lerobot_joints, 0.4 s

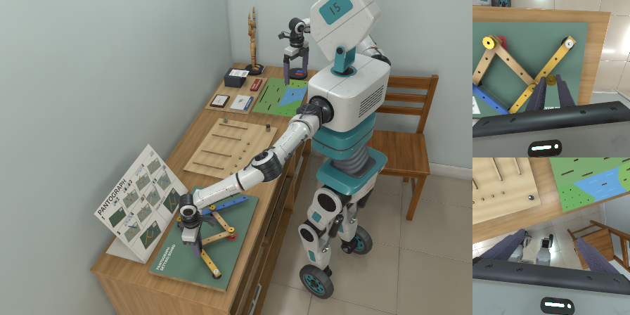R joints 109 37 -88 105 -72 99 -111, 418 -142 331, 0 0 -100, 0 -100 0, 128. L joints 82 105 -110 56 -72 68 164, 146 780 93, 0 0 -100, -60 80 0, 25. Torso joints 392. Base. Camera -667 1243 1344, 57 -49 -66, -70 -71 -8
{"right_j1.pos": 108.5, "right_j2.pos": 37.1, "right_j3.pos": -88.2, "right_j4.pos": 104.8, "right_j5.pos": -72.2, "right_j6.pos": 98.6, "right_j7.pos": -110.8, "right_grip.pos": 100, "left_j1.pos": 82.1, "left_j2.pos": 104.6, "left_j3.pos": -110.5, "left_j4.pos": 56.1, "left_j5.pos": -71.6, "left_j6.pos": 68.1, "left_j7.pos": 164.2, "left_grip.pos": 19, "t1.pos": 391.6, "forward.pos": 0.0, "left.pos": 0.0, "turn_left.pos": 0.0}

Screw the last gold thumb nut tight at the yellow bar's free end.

{"right_j1.pos": 108.5, "right_j2.pos": 37.2, "right_j3.pos": -88.2, "right_j4.pos": 104.8, "right_j5.pos": -72.2, "right_j6.pos": 98.6, "right_j7.pos": -110.8, "right_grip.pos": 100, "left_j1.pos": 81.9, "left_j2.pos": 104.7, "left_j3.pos": -110.3, "left_j4.pos": 56.5, "left_j5.pos": -71.8, "left_j6.pos": 68.0, "left_j7.pos": 164.5, "left_grip.pos": 13, "t1.pos": 391.7, "forward.pos": 0.0, "left.pos": 0.0, "turn_left.pos": 6.3}
